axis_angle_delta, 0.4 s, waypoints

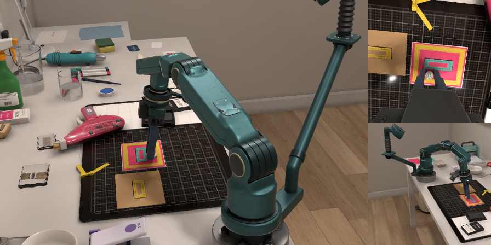R 379 -152 786, 12 12 -99, 71 -71 0, 21. Camera -383 700 1442, 54 -71 -45, -80 -59 -3

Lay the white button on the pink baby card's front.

position: 0.1 0.0 -0.2; rotation: 0.02 -1.00 -0.05 0.3; gripper: 2.0
